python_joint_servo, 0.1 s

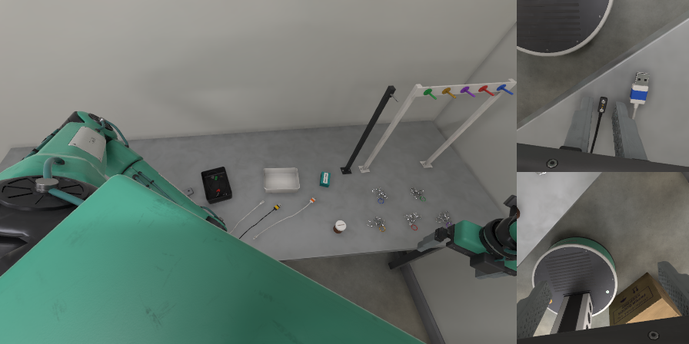R joints 107 59 -129 127 -98 65 -113, 440 -282 269, 1 1 -100, -1 -100 -1, 110. L joints 47 55 -117 126 27 -63 -97, 233 241 21, 0 -1 -100, 18 98 -1, 21. Torso joints 820. Head 29 55. Camera 117 35 800, 50 28 -82, 48 -88 0
right.servo_j([1.875, 1.023, -2.254, 2.214, -1.705, 1.131, -1.969])
right.gripper.move(0.110)
left.servo_j([0.828, 0.961, -2.041, 2.200, 0.467, -1.102, -1.688])
left.gripper.move(0.021)
torso.move(0.820)
head.move(0.504, 0.961)

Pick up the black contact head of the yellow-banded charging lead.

left.servo_j([0.819, 0.957, -2.040, 2.185, 0.461, -1.092, -1.683])
